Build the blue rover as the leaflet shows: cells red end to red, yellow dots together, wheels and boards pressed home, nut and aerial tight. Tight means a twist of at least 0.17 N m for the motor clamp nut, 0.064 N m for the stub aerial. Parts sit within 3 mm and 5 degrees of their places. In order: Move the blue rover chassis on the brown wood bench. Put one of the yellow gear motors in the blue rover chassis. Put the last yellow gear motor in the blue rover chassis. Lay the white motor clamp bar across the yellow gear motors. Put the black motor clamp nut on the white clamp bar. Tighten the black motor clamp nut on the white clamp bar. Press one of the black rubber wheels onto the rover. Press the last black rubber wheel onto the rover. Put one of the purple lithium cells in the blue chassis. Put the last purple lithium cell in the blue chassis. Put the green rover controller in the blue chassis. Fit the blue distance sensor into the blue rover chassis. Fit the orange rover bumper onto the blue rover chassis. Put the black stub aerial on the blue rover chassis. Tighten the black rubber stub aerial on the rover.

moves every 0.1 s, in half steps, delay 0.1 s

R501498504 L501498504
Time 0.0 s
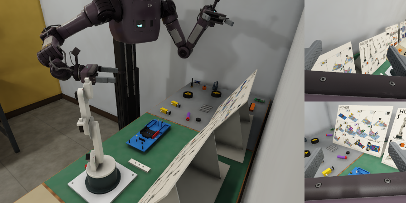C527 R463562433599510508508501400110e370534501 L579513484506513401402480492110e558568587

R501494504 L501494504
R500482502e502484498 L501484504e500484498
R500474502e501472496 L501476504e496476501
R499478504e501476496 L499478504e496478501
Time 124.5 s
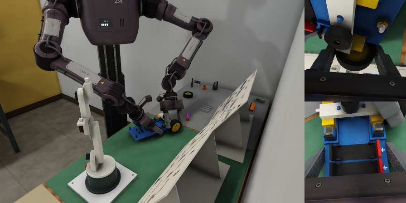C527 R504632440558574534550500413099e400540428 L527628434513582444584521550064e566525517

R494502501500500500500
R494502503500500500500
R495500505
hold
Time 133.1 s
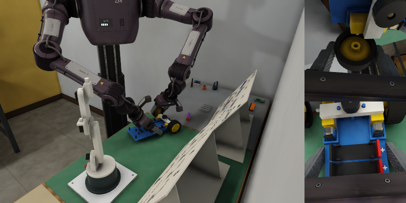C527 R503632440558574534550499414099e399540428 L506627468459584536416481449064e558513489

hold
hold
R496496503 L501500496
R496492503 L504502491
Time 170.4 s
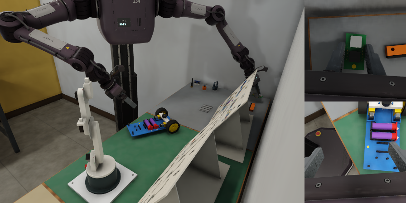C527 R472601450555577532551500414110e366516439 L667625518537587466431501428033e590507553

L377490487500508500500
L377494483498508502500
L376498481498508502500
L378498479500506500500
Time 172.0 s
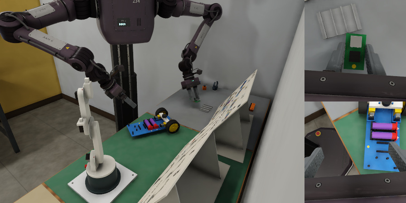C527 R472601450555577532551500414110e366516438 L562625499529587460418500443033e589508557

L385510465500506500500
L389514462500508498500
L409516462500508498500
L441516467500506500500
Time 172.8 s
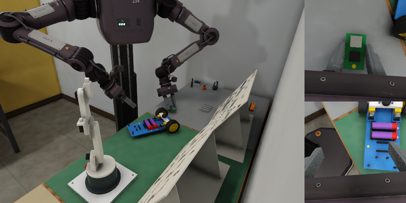C527 R472601450555577532551500414110e366516439 L528630485526586457413500450033e582537532

hold
hold
hold
L500500502
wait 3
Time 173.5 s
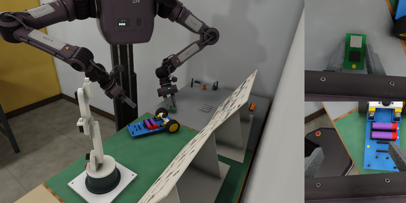C527 R472601450555577532551500414110e366516439 L528630485525586456413500450033e582536533

L498502502
L500506502
L500506502
L499506504
L499508504
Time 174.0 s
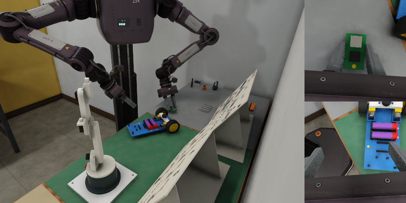C527 R472601450555577532551500414110e366516439 L529631485525586456413500450033e582537533

L500508502502500500500
L500508502
L499508504500500502500
L498506502
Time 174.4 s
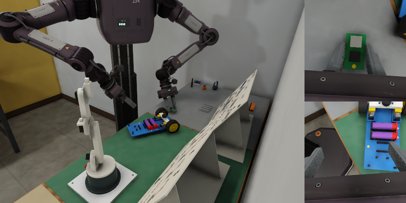C527 R472601450555577532551500414110e366516439 L529633485526587457413501450033e581537533

L498498502
hold
L500498500500500498500
hold
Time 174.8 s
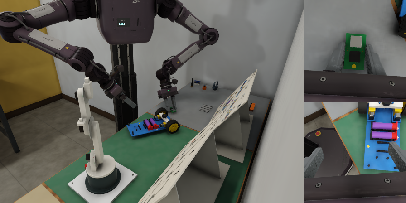C527 R472601450555577532551500414110e366516439 L529633485525587457413500450033e582537534

hold
hold
L499500504500500500521
hold
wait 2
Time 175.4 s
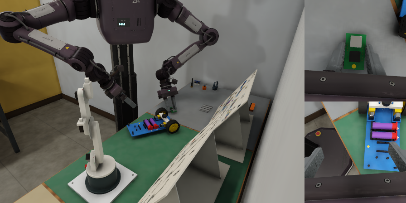C527 R472601450555577532551500414110e366516439 L529633485525587457413501450033e581537533

hold
hold
hold
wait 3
L498476502
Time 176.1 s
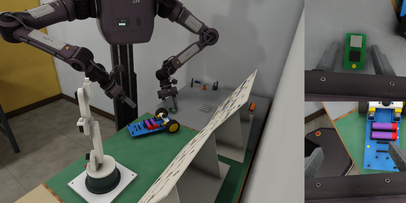C527 R472601450555577532551500414110e366516439 L529633485525587457413501450054e581537533

L498456502500504502500
L500458502506522501500
L502468502512542500522
L503478506517556503500
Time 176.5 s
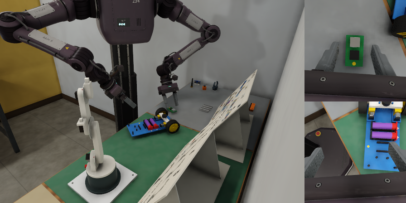C527 R472601450556577532551500414110e366516439 L529627485522588457410501457054e584532536

L506484509517564503500
L509488513513566504500
L509490513509566506500
L508492511505566507500
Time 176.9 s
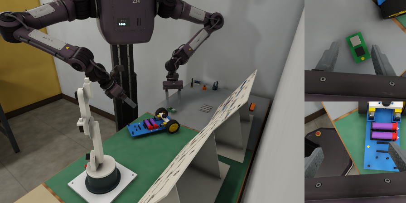C527 R472601450555577532551500414110e366516439 L530623486502592462400503502061e590517546

L508494509502566508500
L508494509497568507500
L507494507493566507500
L505496507490564510500
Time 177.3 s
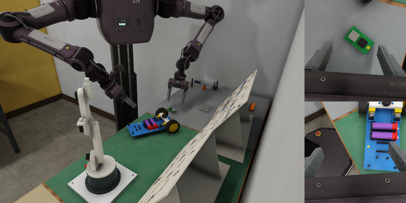C527 R472601450555577532551500414110e366516439 L532621488479592468414498551076e590509552

L501498506488560511500
L498502502489546508500
L498504500491532506500
L498502502494516503500
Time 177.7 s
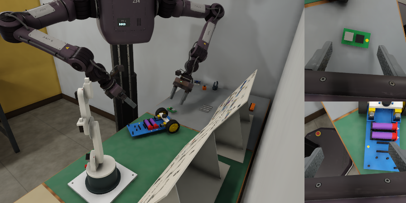C527 R472601450555577532551500414110e366516439 L533621489460588474444499583076e590508553

hold
hold
hold
L498498500
hold
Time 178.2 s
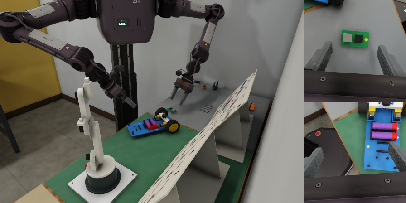C527 R472601450555577532551500414110e366516439 L533621489457587475450500587076e590508552

L493508497
L485524495
L480534492
L479538488e500530459
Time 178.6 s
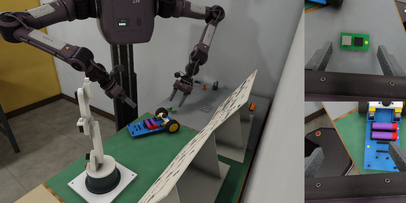C527 R472601450555577532551500414110e366516439 L531625488456587475450500587076e591510550

L478536490e498528460
L482530491
L487522496
hold
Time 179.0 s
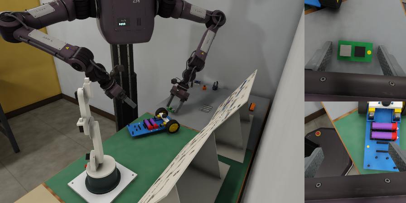C527 R472601450555577532551500414110e366516439 L527633485457587475450500587076e590516542

hold
L500498500500500500474
hold
hold
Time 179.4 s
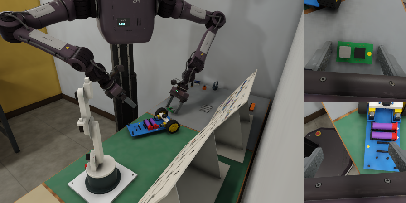C527 R472601450555577532551500414110e366516439 L527633485457587475450500587076e590517541

hold
L498498502
hold
hold
hold
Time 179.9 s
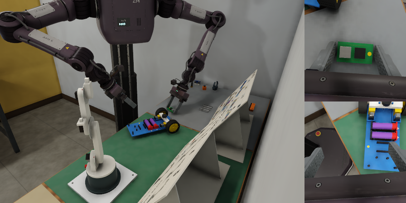C527 R472601450555577532551500414110e366516439 L526633485457587475450500587060e590517541

hold
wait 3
L498478502
L498452498
L489428486
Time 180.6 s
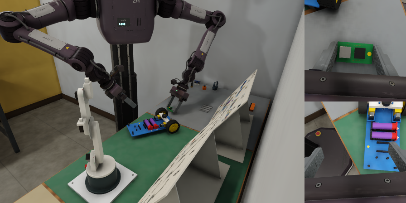C527 R472601450555577532551500414110e366516439 L526631485456587475450500587059e590516542

L474414468
L455424444500502500500
L441444424
L432464411e496528403
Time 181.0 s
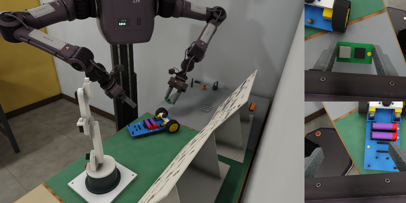C527 R472601450555577532551500414110e366516439 L521615478457587475450500587059e591512543

L431476407e485532391
L430488410e475532389
L430498410e462532389
L430508410e453532393
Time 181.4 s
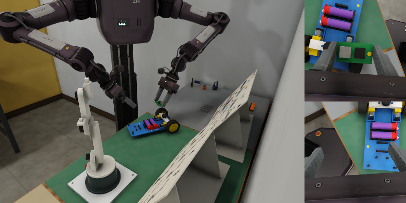C527 R472601450555577532551500414110e366516439 L506609457456587476451499587059e588519520

L432520411
L438536420
L446548433
L467550457
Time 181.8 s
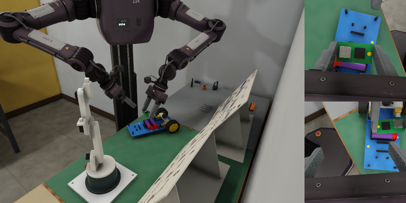C527 R472601450556577532551500414110e366516439 L491614438456587476451499587059e576526498

L486542480498500498500
L497524496
hold
hold
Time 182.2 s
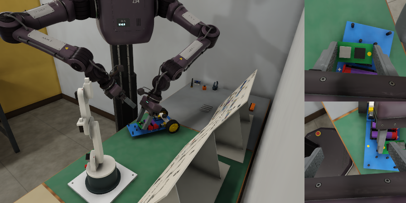C527 R472601450556577532551500414110e366516439 L486623431457587476451500587059e569531492

L503500504
hold
hold
L502498502
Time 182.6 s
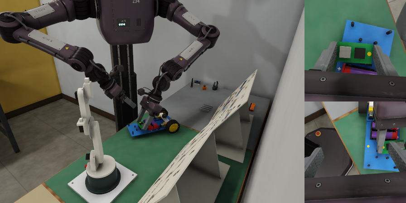C527 R472601450556577532551500414110e366516439 L486623431457587475451500587059e569531492

hold
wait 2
L500490510500506500500
L498482519500512500500
L495494525500516500500
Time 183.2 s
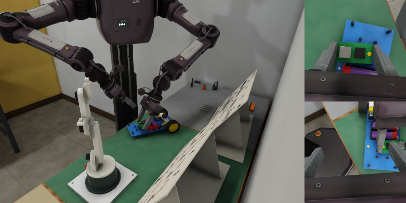C527 R472601450556577532551500414110e366516439 L486623432457587476452500588059e569531492

L494512530500518502500
L496512521500514502500
hold
hold
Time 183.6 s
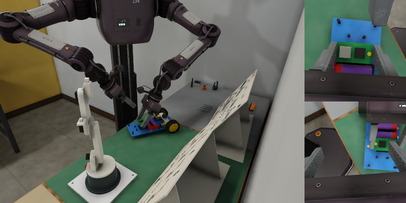C527 R472601450556577532551500414110e366516439 L485623437454587482463500593059e570530493

hold
hold
hold
L498498502
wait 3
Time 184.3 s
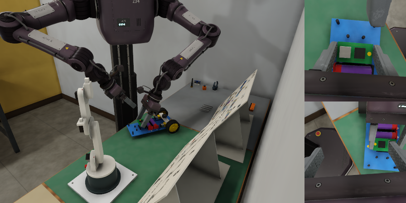C527 R472601450556577532551500414110e366516439 L485623437454587482463500593059e570530493

L501500504
L501504504500498498500
L500508502
L500508502
L502508502
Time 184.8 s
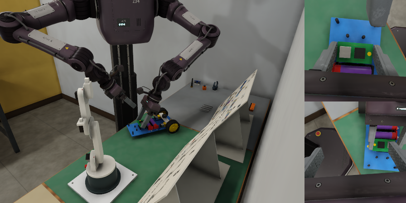C527 R472601450556577532551500414110e366516439 L485625437454587482463500593059e569531492

L502508502
L500508502
L500508502
L500506502
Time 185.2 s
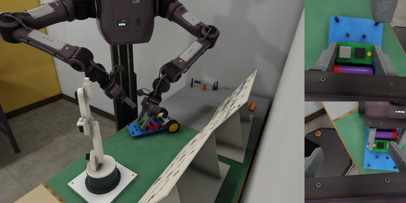C527 R472601450556577532551500414110e366516439 L485627437454587482463500593059e569532492

L500506502
L502510502
L502514502
L503516504
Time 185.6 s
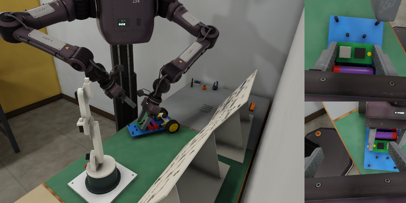C527 R472601450556577532551500414110e366516439 L485627437454587481463500593059e568532492

hold
hold
hold
L501506504
L501500504500500498510
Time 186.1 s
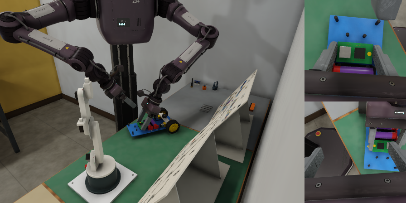C527 R472601450556577532551500414110e366516439 L485627437454587482463500593059e568532492

L501498504498500500508
hold
hold
L500498502
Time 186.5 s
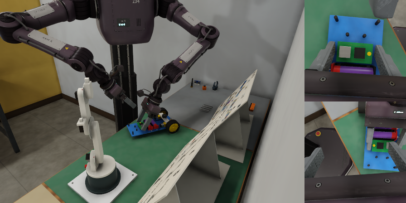C527 R472601450556577532551500414110e366516439 L485627437454587482463500593069e569532493

hold
hold
hold
hold
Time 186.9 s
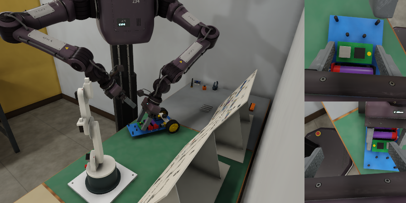C527 R472601450556577532551500414110e366516439 L485627437454587481463500593067e569532493

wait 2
L500474502
L505450505502498498500
L533442522508496488500
L562448545517494481495
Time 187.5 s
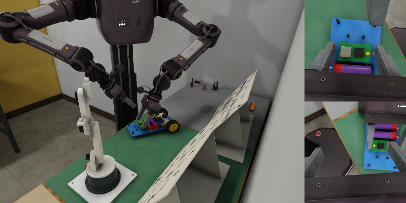C527 R472601450556577532551500414110e366516439 L486622437455587481462500593067e570530493

L585460559518492478500
L599474569517494481500
L604482574517494481500
L604484574515494481500
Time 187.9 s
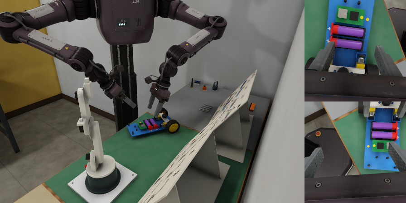C527 R472601450556577533551500414110e366516439 L503613449469594490457496590067e579520499

L603486572515494481500
L603488572515494483500
L603488572513494483500e528466560
L604488574513494481500e524468563
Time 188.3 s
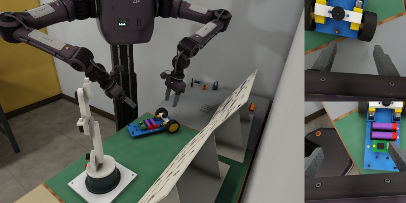C527 R472601450556577532551500414110e366516439 L526610464482598499452492587062e587513512

L603488572513494481500e518474562
L603490572511494482500e515474566
L603490572511494482500
L601490572513494481500
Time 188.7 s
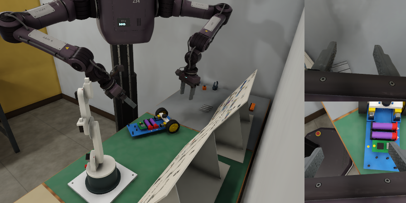C527 R472601450555577532551500414110e366516439 L549607480496600507447492584062e592506528

L601490572513494481500
L601490570511494482500
L603492572511494482500
L601494572510494480500
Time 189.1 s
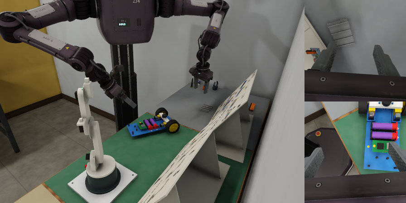C527 R472601450555577532551500414110e366516439 L572605496508598516442492581062e592503544

L601494570510494480500
L601494568510494478500
L599498569512494475500
L592500566512494475500
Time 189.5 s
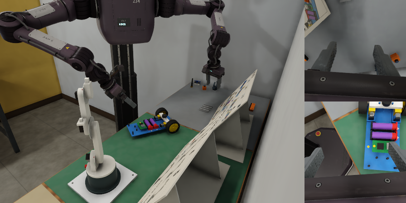C527 R472601450555577532551500414110e366516439 L595604511522595524437495577062e590500556

L571506550510494478500
L545510532508494480500
L519506515
L503500504501500496500
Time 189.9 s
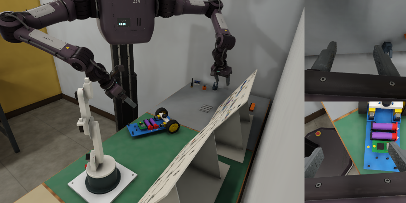C527 R472601450555577532551500414110e366516439 L611606523536588533433500574062e590500558

hold
hold
hold
hold
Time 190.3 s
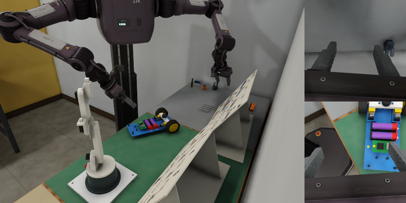C527 R472601450555577532551500414110e366516439 L612606523537587533433500574062e590500558

hold
L496498499
hold
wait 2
B498498504
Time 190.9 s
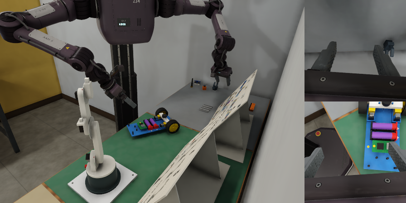C527 R472601450555577532551500414110e366516439 L611606523537587533433500574062e590501558

B493490517
B486480534
B480471549
B477466559
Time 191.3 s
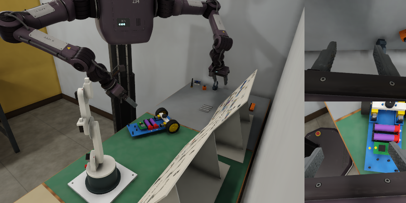C527 R473601452553577535555500417110e366516435 L607607532535587535429500570062e583500566

B475464562
B476465560
B480471551
B486479538
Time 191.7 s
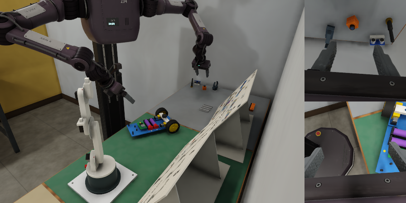C527 R466601460546577544570500428110e367516423 L584605563529587541417501556062e556500592

B492489521
hold
hold
hold
